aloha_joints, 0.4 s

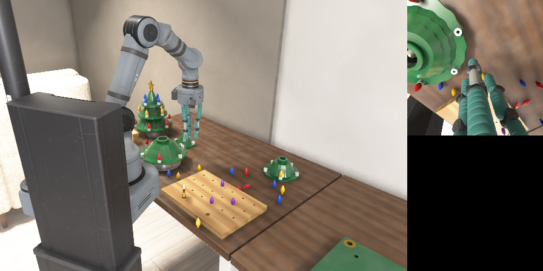R joints -36 59 19 108 -16 61 -110, 495 -39 139, 0 0 -100, 94 -34 0, 29. Torso joints 732. Base. Camera -592 -502 664, 85 32 -41, 36 -93 1
[-0.631, 1.036, 0.339, 1.891, -0.285, 1.064, -1.911, 0.23, 0.732, 0.000, 0.000, 0.000]

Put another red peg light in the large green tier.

[-0.455, 1.098, 0.492, 1.768, -0.272, 1.026, -2.073, 0.23, 0.732, 0.000, 0.000, 0.000]
